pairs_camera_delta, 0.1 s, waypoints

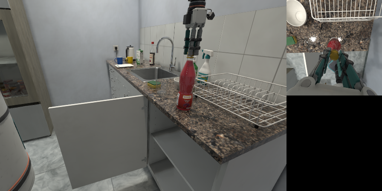R 219 -207 626, -1 92 39, 15 38 -91, 29. Camera 1259, 0 -92 -39

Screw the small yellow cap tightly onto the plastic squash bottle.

position x=+0 y=+9 z=+3 rotation rx=+0.2 ry=+25.7 rz=+11.2 grip=-29
